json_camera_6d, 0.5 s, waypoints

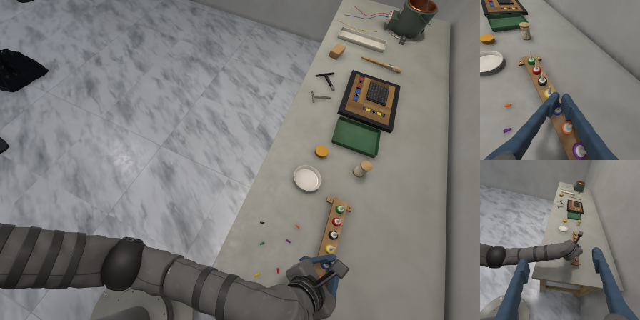R -41 280 142, 36 -36 86, 93 8 -35, 124. L 234 263 551, 65 0 76, 47 79 -40, 4. Camera 667, 4 -47 -88
{"right": {"position": [-0.041, 0.280, 0.142], "rotation": [-0.057, -0.927, -0.370, 0.932, 0.083, -0.353], "gripper": 0.124}, "left": {"position": [0.234, 0.263, 0.551], "rotation": [0.597, -0.617, -0.513, 0.472, 0.787, -0.397], "gripper": 0.004}}

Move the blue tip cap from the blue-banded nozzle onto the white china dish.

{"right": {"position": [-0.041, 0.280, 0.142], "rotation": [-0.058, -0.927, -0.370, 0.932, 0.083, -0.353], "gripper": 0.124}, "left": {"position": [0.235, 0.249, 0.524], "rotation": [0.597, -0.617, -0.513, 0.472, 0.787, -0.398], "gripper": 0.000}}
